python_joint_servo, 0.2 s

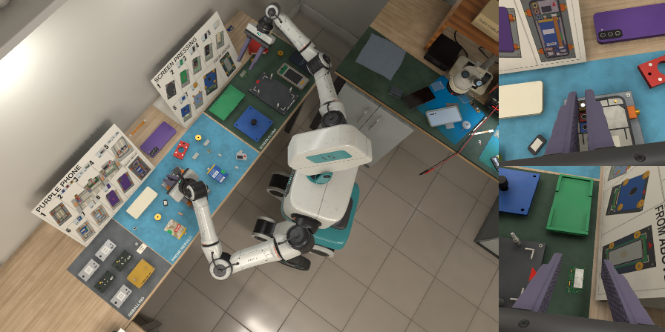R joints 59 65 -26 60 -78 107 -76, 492 -462 869, 20 62 -76, 95 -30 0, 56. L joints 64 37 -52 102 -130 82 34, 616 154 832, 60 -18 -78, -29 -96 0, 11. Torso joints 193. Base. Camera 274 526 2499, 3 -31 -95, -94 -32 8
right.servo_j([1.026, 1.128, -0.449, 1.044, -1.357, 1.871, -1.320])
right.gripper.move(0.056)
left.servo_j([1.118, 0.648, -0.911, 1.786, -2.265, 1.435, 0.596])
left.gripper.move(0.011)
torso.move(0.193)
base.move(0.000, 0.000, 0.000)

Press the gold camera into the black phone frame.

left.servo_j([1.105, 0.654, -0.915, 1.790, -2.273, 1.423, 0.598])
left.gripper.move(0.000)
